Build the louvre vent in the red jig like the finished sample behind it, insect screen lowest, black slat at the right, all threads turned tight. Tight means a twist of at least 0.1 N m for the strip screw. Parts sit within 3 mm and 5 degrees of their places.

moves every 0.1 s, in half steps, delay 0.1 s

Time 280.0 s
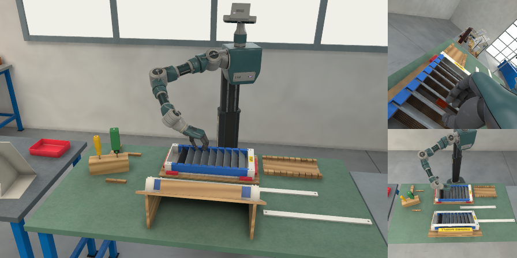C525 R510704624522597501597478490018t514527625i522559625m504559625r487568622l472570609e459634696

B531562475
B533565474
B534567473
B534568473
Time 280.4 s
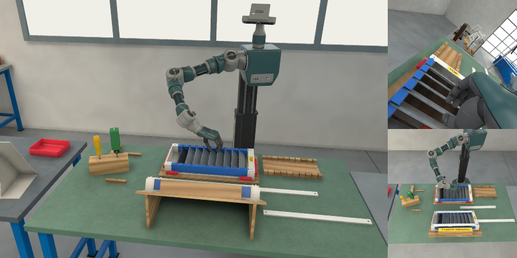C525 R529704620522597499596478483018t514527625i522559625m504559625r487568622l472570609e484634695

B534568472
B535568472
B535568473
B534567474
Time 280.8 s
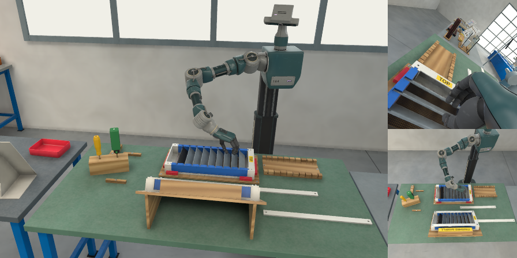C525 R548704614522597498594478476018t514527625i522559625m504559625r487568622l472570609e509634693

B532564474
B531562475
B529558476
B527555478
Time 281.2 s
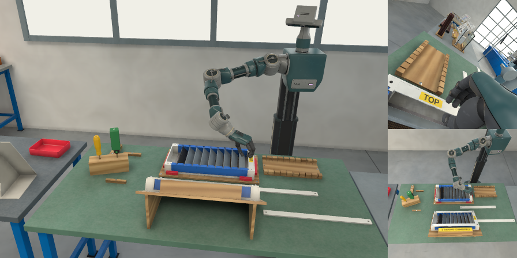C525 R566704607522597496592478469018t514527625i522559625m504559625r487568622l472570609e532634688

B525550480
B522545482
B520539484
B517534486
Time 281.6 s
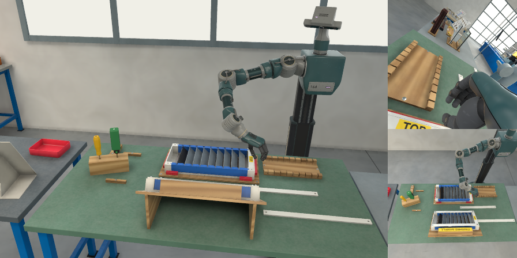C525 R579704601522597495591478464018t514527625i522559625m504559625r487568622l472570609e549634684

B514528489
B510522492
B507515494
B503508496
